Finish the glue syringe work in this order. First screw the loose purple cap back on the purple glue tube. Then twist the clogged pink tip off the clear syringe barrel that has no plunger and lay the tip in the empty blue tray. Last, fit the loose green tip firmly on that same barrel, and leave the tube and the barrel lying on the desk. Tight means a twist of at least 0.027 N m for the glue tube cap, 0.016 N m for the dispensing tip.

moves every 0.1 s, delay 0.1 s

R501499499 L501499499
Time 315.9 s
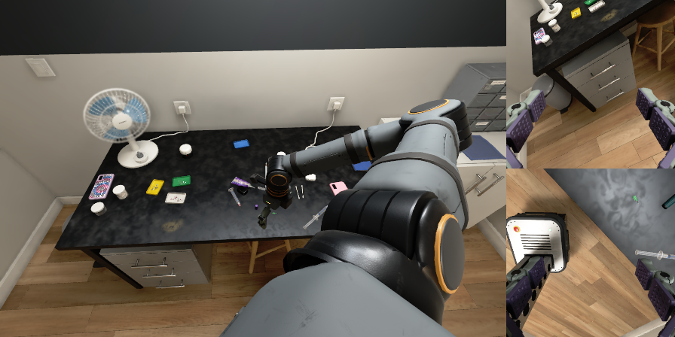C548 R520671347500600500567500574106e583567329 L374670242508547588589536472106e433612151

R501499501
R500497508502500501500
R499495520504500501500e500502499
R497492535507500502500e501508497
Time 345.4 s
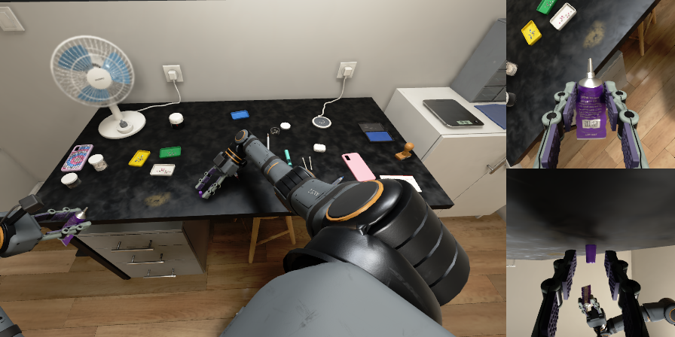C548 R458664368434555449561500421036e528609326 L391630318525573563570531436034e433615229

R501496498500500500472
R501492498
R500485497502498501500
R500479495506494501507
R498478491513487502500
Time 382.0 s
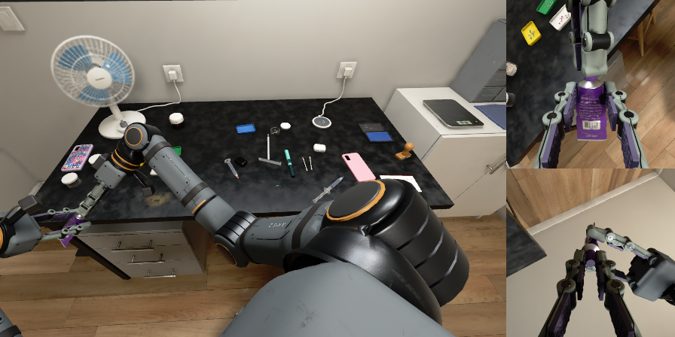C548 R399623324433558454509445417012e497615300 L391630318526573563570530436033e433615229

R501499499489509493500
R501499499492506495500 L501499499500499501500
hold
L501498500
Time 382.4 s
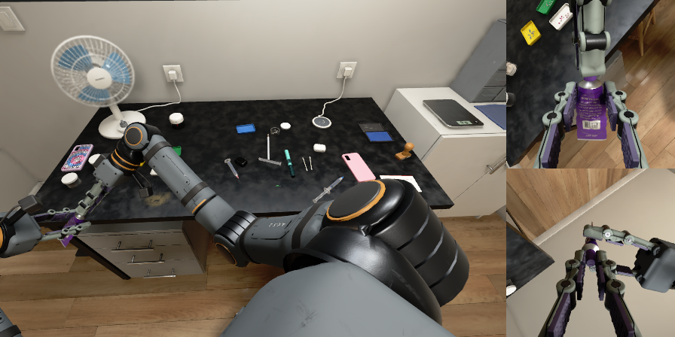C548 R399623324433558454497435424012e496615300 L391630318526573563570530436033e433615229

hold
hold
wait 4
R500500498500500500518
hold
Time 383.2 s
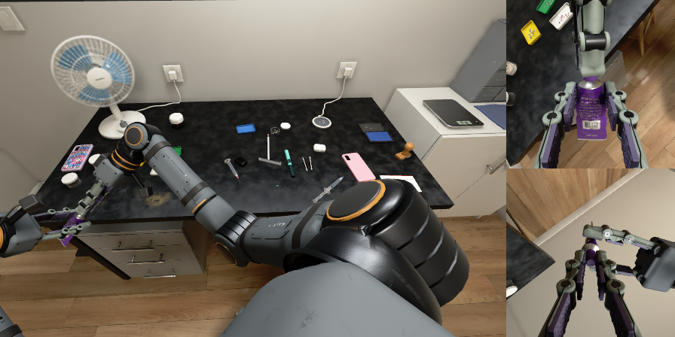C548 R399623324433558454496435424013e497615300 L391630318525574563570531436033e433615229

hold
hold
hold
hold
R502497500501500500478
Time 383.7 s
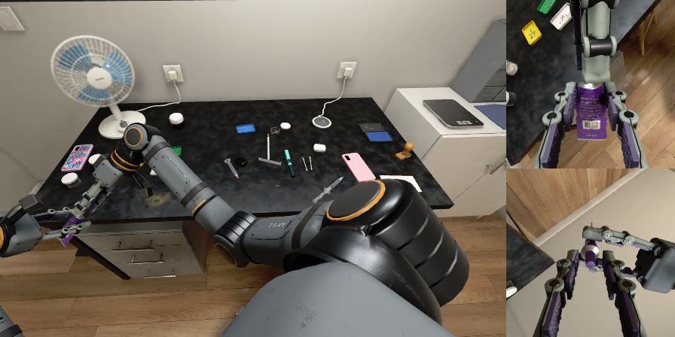C548 R399623324433558454496435424030e496615300 L391630318525573563571531436033e433615229

R504496502503498501500
R508493504506496504528
R512490507509492506500
R517490507512488509500 L503500499501501499500
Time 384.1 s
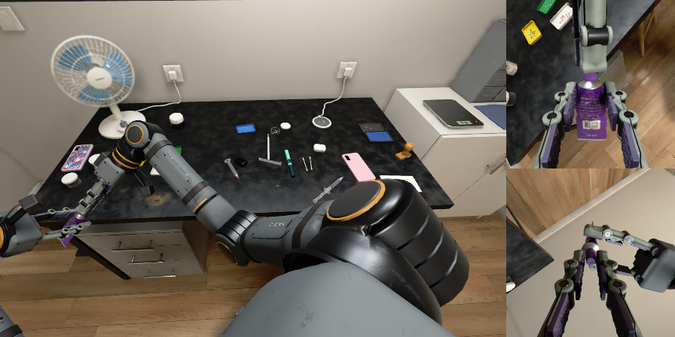C548 R401622325433558454500439421014e497615300 L391630318525573563571531436033e433615229

R520493505515484513500 L508501499502502496500
R524500501517481517500 L516503498506505491500
R527508495519477520500 L526504496510507485500
R530513491520474523500 L534504494514509480500
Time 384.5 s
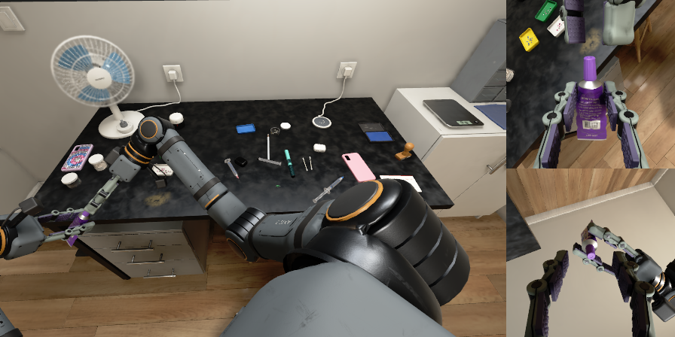C548 R408621327432556452526457414059e502617303 L395631318532569565570529435033e433615228

R532515488520472525500 L537501491516510477500
R531515487520473526500 L535497488518509475500
R528514485518475525500 L531493485519508473500
R518514482515480521500 L524489483519506473500
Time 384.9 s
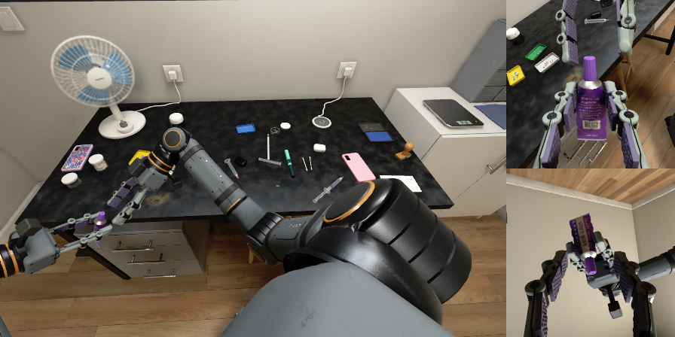C548 R420627322434547442565496424058e515623302 L408631315558538572570521432033e435621219

R505514480511486515500 L518487481519504474500
R493514478506492509500 L511486482517502478500
R486513479 L507489485513500483500
R486511482 L504492490508500489500
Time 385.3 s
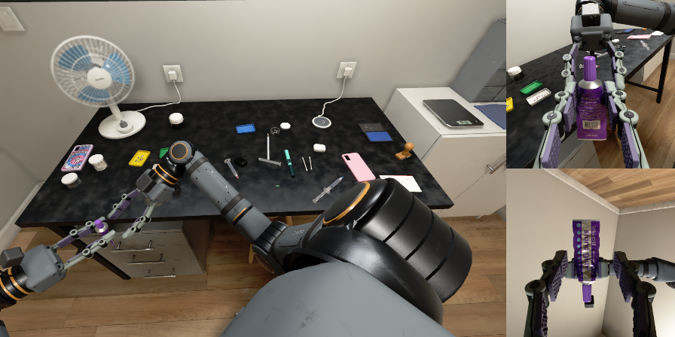C548 R420631316435544438573513433058e516625299 L413627309567508574573516433033e436624214

R489507488
R494504493500500500476
R497501497 L501499499
hold
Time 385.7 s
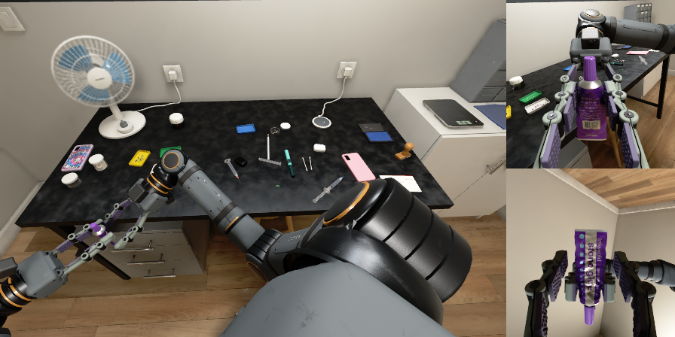C548 R416634312435544437574513434058e513625294 L414626308567500574574514434033e437625212

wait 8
R501498500
hold
hold
L501499499500500500522
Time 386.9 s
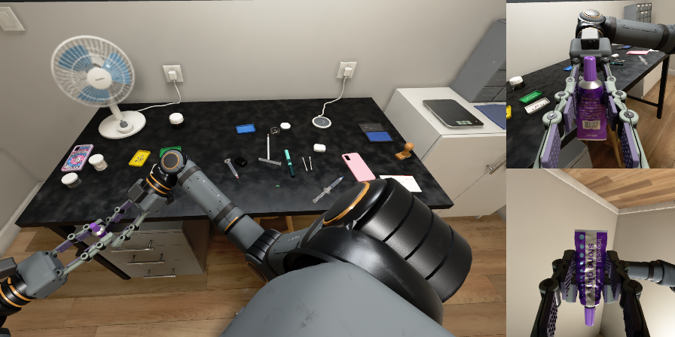C548 R416634312436544437574513434039e512625294 L414626308567500574574514434033e437625212

hold
hold
R500499500
hold
hold
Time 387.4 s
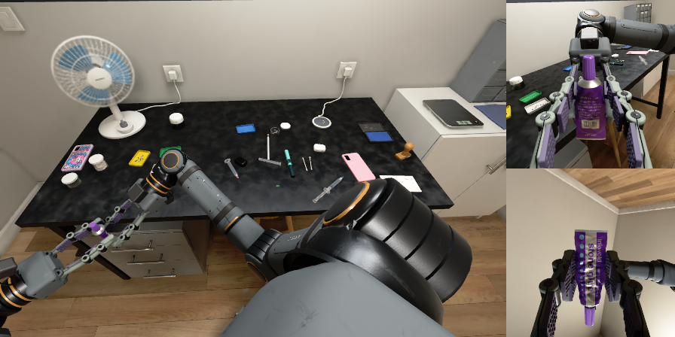C548 R416634312435544437573513433039e512625294 L414626308567500574574514434055e437625211

hold
hold
R504497501 L498499497
R508495505 L494499492
R513493515503500501500 L489499487502500504487
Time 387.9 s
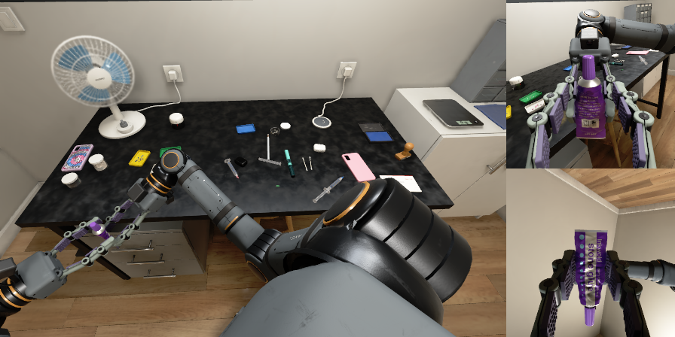C548 R417634313435544438573513433039e513625295 L413626307567500574574514434055e436625211

R519495527507499502500 L486499483506501510500
R521502540515496504500 L487498485512502519500
R520514552525493507500 L492498491518502529500
R518524560532491508500 L497497498523503537500
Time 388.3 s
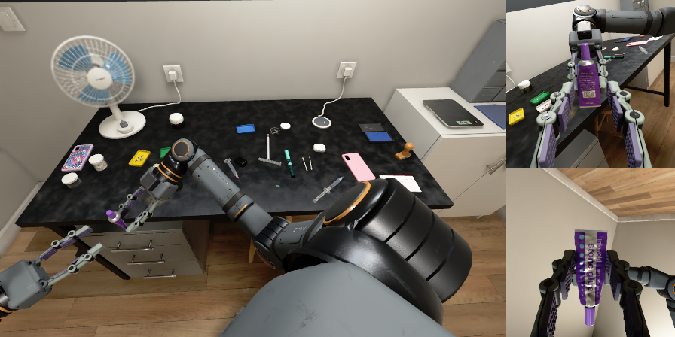C548 R423635326436550442575527440039e518623304 L408626302567504574568536436042e432624208

R519528565537489508500 L499497501526504541500
R522528567538487507500 L499497502527505542500
R525526567539486505500 L499497502527506542500
R528523567538485503500 L499496502527507543500
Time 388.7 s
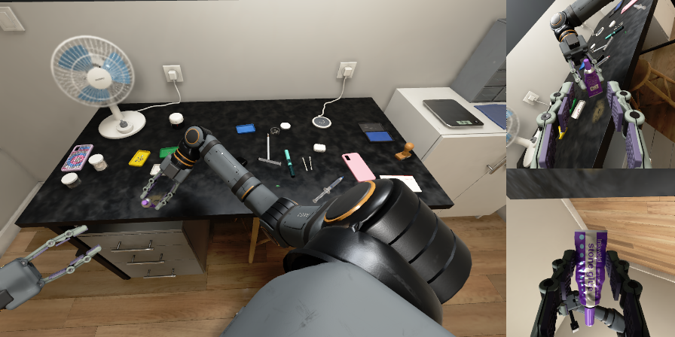C548 R430645349438567459578555471039e521618314 L407625303567515573533582453042e432623208

R532521566537484501500 L498496501526508543500
R536517566535482499500 L497496501526509544500
R540514566534481497500 L496496501526511544500
R544511565533480495500 L496496501527512544500
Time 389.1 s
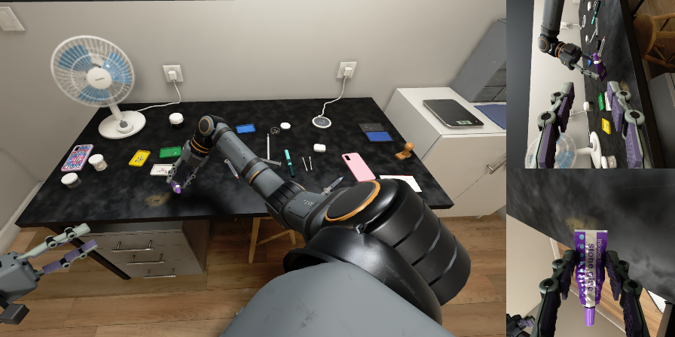C548 R442651373444580478579559514039e524613322 L406624303563527573479596482042e431623209

R547508564533479494500 L495496500526513544500
R550506562531478492500 L494495500526514545500
R552502559529477490500 L493494500525515545500
R555500556527477488500 L493494500524516544500
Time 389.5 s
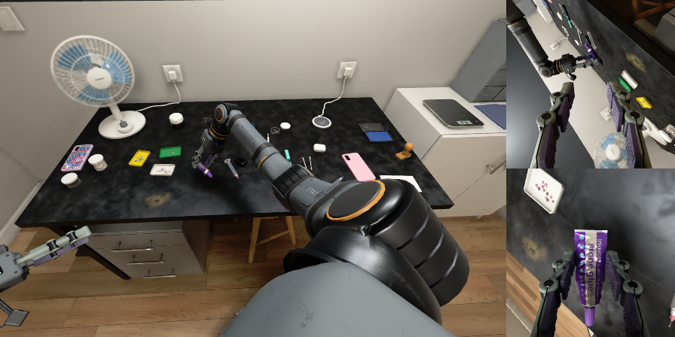C548 R459654396454589496574540554039e528606329 L404623304558537573431570518042e430622210

R556498553525477487500 L493494500523516544500
R555498548523478487500 L492494499522517544500
R552500542520480487500 L492493499521518545500
R542507532515484490500 L491493498520519544500
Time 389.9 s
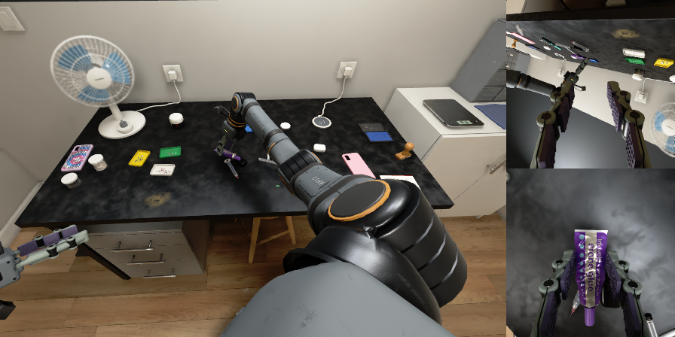C548 R476654412465593510561515578039e531602332 L401621304551546573414524545042e430622211

R527517519510490493500 L491492499519520544500
R514524509505495496500 L490492498519521544500
R505524502 L489491498518522544500
R501519499501499499500 L489491497516522544500
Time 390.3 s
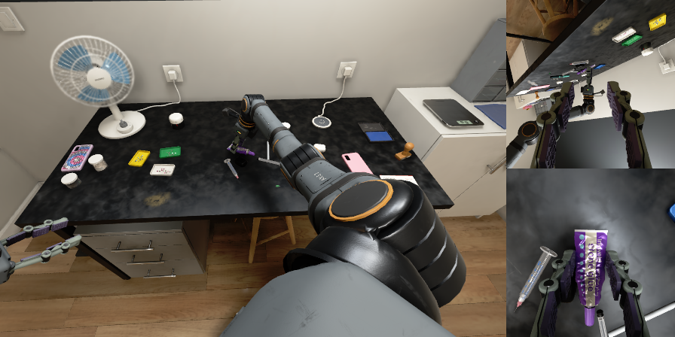C548 R486661420471594516552501586039e531599335 L397618304540555573436460565042e429621212

R500511498 L489490497515522544500
R500504498 L489489497514523545500
L489489497513523545500
L489489496511524544500
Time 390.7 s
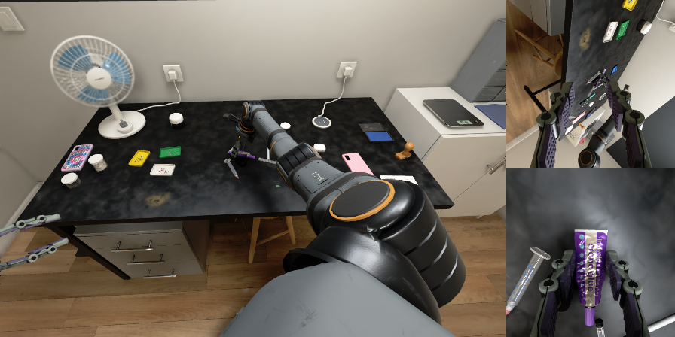C548 R486665420472594516551500586039e529599334 L393615303529561574488426566042e429620213

L489489496510523542500
L489489496508520537500
L492491497506515528500
L495494497503510518500
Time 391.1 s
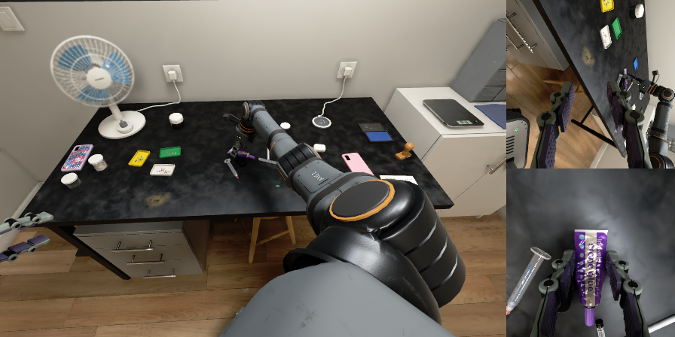C548 R486665420472594516551500586039e529599334 L390612302519564574535425556042e429620214

hold
hold
hold
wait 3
R500497497 L500500498
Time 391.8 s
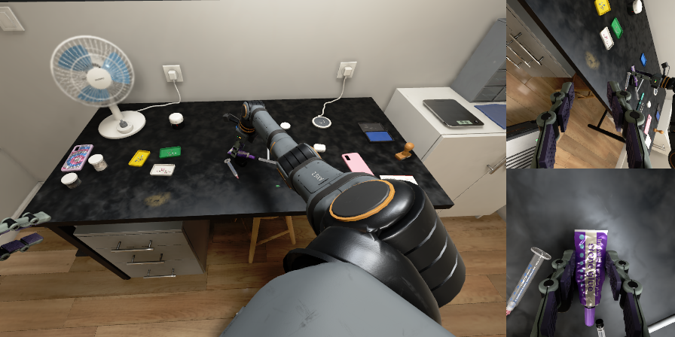C548 R486665420472594516551500586039e529599334 L389611302516565574546429553042e429620214

hold
hold
hold
hold
R501499498500500500513
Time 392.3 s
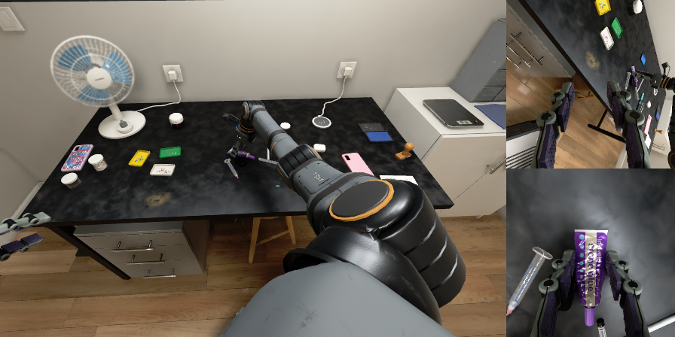C548 R486665420472594516551500586039e530599334 L389611302516565574546429553042e429620214

hold
hold
R500498498
hold
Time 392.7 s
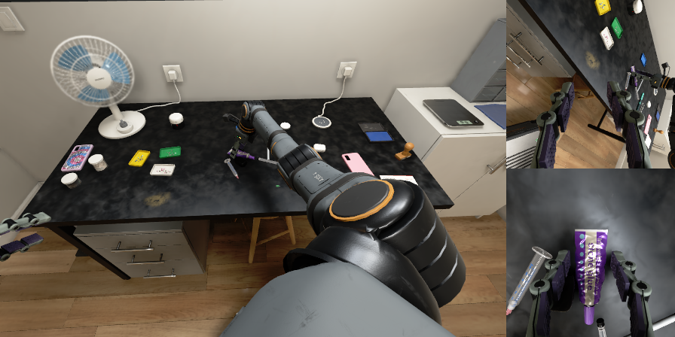C548 R486665420472594516551501586052e530599334 L389611302516565574546429553042e429620214

hold
R501494497
R503488496
R506479491499502499500
R507472482497505498500 L500498498
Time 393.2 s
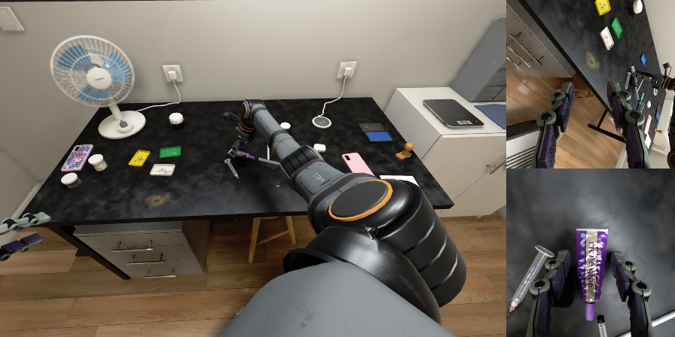C548 R486662419472595516551501586052e531600334 L389611302516565574546429553042e429620214

R505472466493512495470
R501480448487520491500
R498491435484527488500
R499499430485531486500
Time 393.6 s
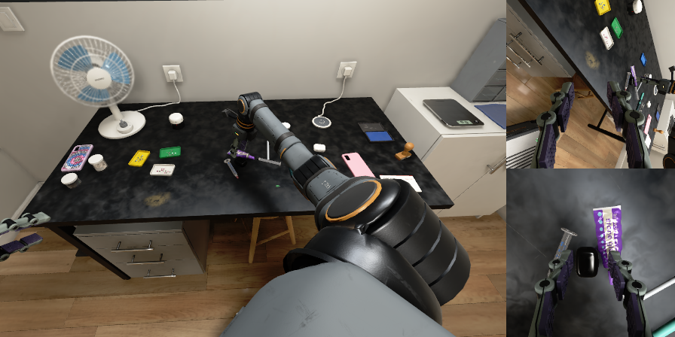C548 R487654406481598511565504576039e539604331 L389611302516565574546429553042e428620214

R502504438488529487500
R504506453492523489500
R503506470494515493500
hold
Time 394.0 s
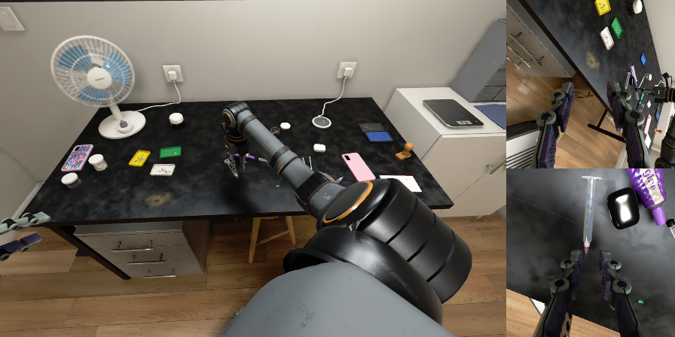C548 R488656387498600502586501550022e541611324 L389611302516565574546429553042e429620214

hold
hold
R501499498
hold
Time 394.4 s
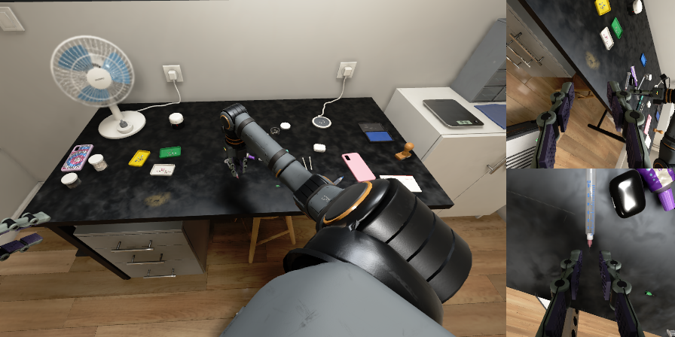C548 R488657385500600500588500547022e540612323 L389611302516565574546429553042e429620214

hold
R500506499
R500513499
R500520498
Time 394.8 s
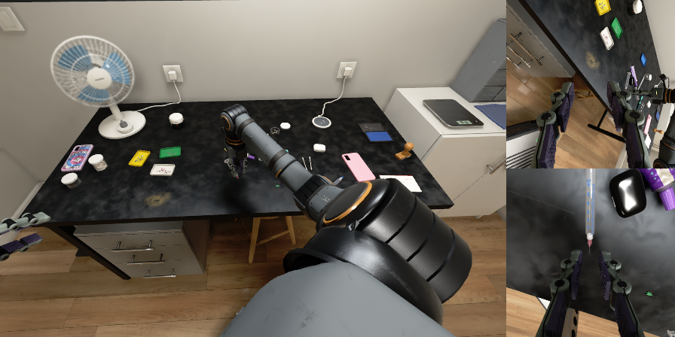C548 R488658385500600500588500547022e540612323 L389611302516565574546429553042e428620214

R500521498501500500500
R499516497
R500509498
R500503499
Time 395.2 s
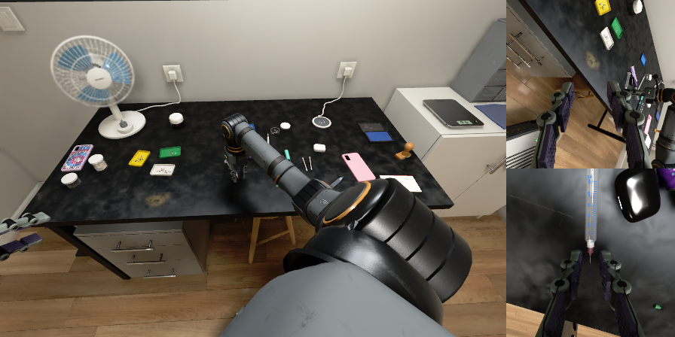C548 R488665384500600500588500547022e539614321 L389611302516565574546429553042e429620214

hold
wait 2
R500499499500500500478
hold
hold
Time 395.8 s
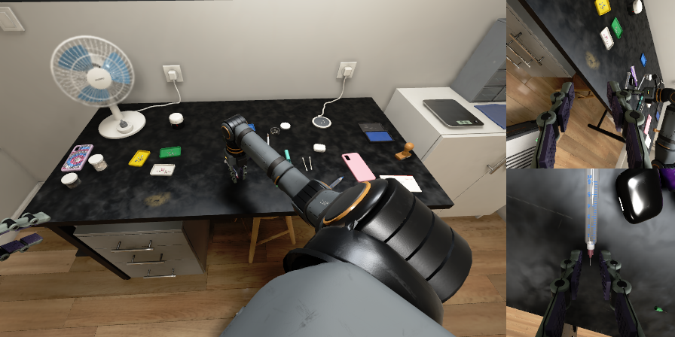C548 R488666384500600500588500547021e539614321 L389611302516565574546429553042e429620214

hold
hold
hold
hold
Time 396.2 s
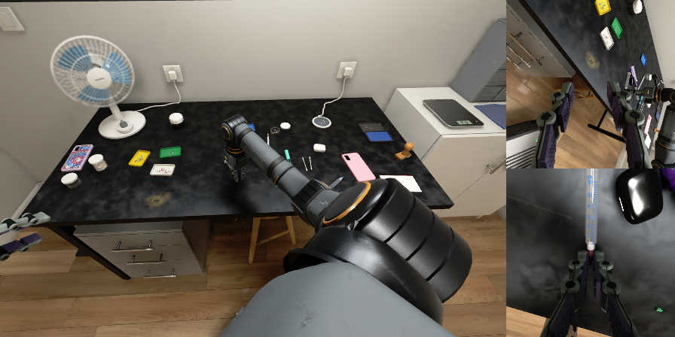C548 R488666384500600500588500547005e539614321 L389611302516565574546429553042e429620214

hold
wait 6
R501492499
R499485499500499500500
R491477497499493502500
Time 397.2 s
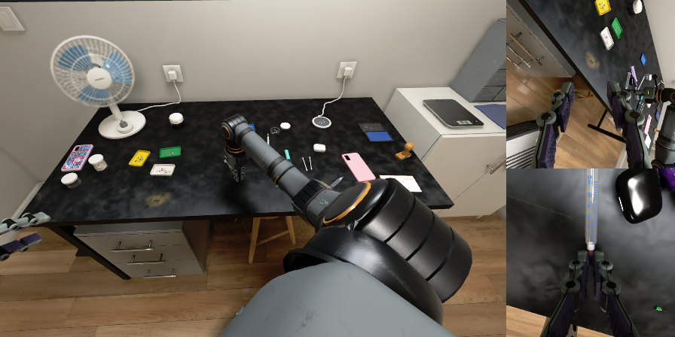C548 R488664384500600500588500547005e539614321 L389611302516565574546429553042e429620214

R480474493498486505500
R461481488496473510500
R444490482494462515500
R431496477495454519500
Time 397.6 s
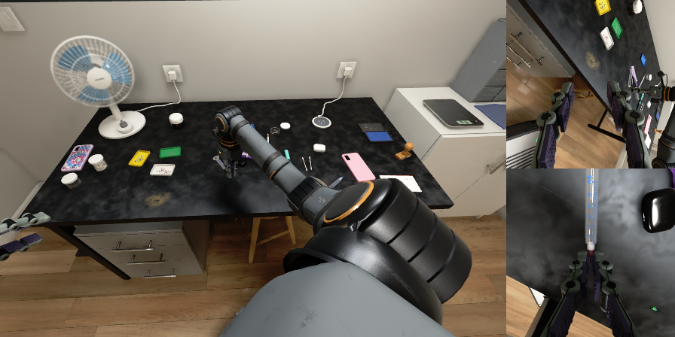C548 R479658382493600496576508565005e536613322 L389611302516565574546429553042e428620214

R426496473497452521500
R426494470499452522500
R428490467501453523500
R430487466503454523500
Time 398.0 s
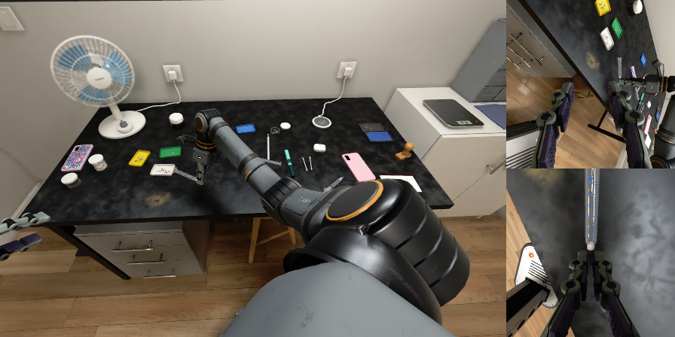C548 R453656373475595481523525594005e521613321 L389611302516565574546429553042e429620214

R432484464504456524500
R434481462505458524500
R436478460506459524500
R438476458508459525500
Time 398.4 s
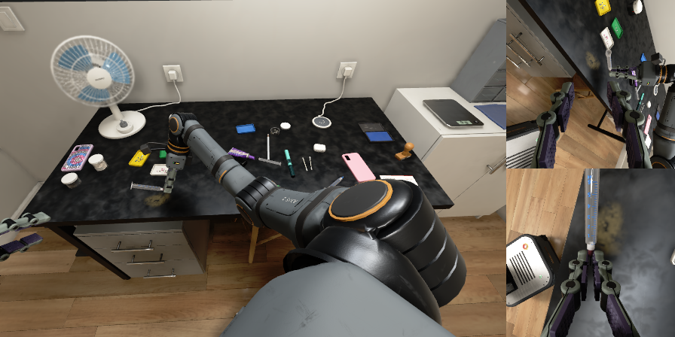C548 R426650358461586466457516589005e503608317 L389611302516565574546429553042e429620214

R440474456509460526500
R443471453509461526500
R448469451509464525500
R458468453507472521500
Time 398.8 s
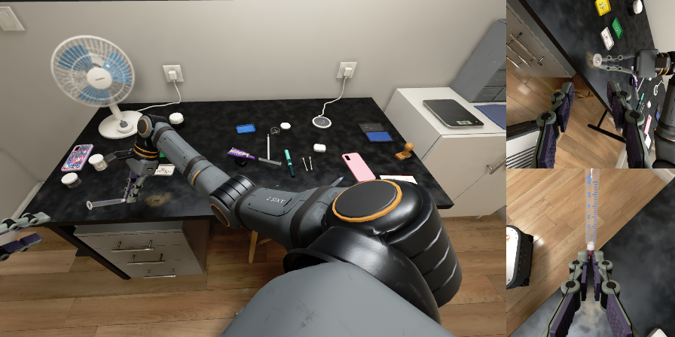C548 R407642344456578455422492563005e494603315 L389611302516565574546429553042e429620214

R470469457505480515500
R483474467503489508500
R492481477
R498489488500499501500
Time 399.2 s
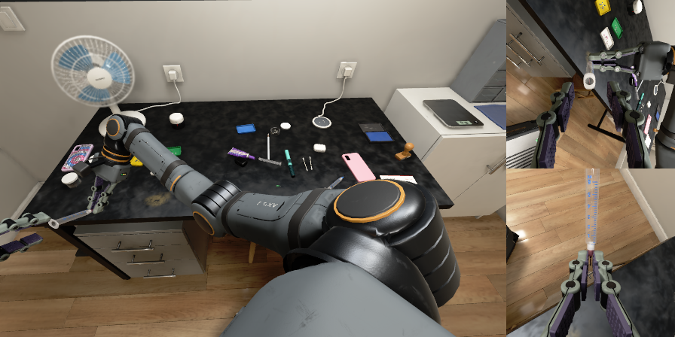C548 R396631330454573450413474542005e486601308 L389611302516565574546429553042e429620214

hold
hold
hold
hold
